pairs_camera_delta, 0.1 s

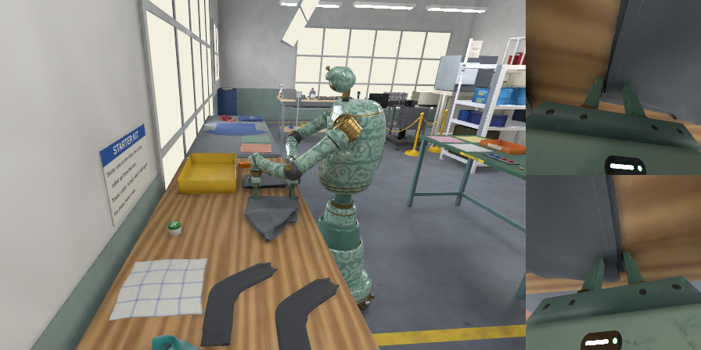R 166 123 1644, -1 97 25, -8 -25 97, 35. L -42 122 1636, -2 97 26, 7 26 -96, 35. Base. Camera 1518, 2 -93 -36

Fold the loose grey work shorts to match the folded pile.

R: position x=+0 y=+3 z=-3 rotation rx=-1.1 ry=-0.1 rz=+0.3 grip=-6 | L: position x=+0 y=+6 z=-5 rotation rx=-1.3 ry=-0.1 rz=+0.2 grip=-6 | base forward=+0 left=+0 turn_left=+0.0
